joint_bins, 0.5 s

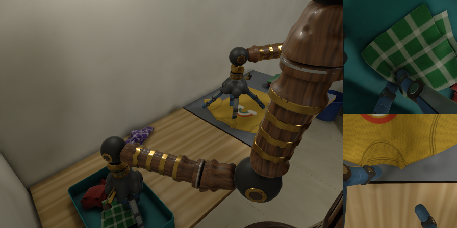R joints 61 47 -110 106 43 -86 -80, 536 -183 125, 2 0 -100, -70 71 -1, 90, tips 0 -55 179, 146 0 157, 0 55 179, -145 0 158. L joints 37 1 -7 93 0 -93 -130, 485 475 30, 0 1 -100, 17 99 1, 0, tips 0 6 182, 126 0 173, -1 -14 183, -126 0 173. Torso joints 598. Base. Camera -43 625 778, 67 -48 -57, -63 -78 -8

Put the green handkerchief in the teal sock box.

128 128 128 128 128 128 128 117 128 128 128 128 128 128 128 128 128 128 128 128 128 128 128 128 128 128 128 48 128 164 136 139 128 119 128 87 149 114 128 117 128 128 128 128
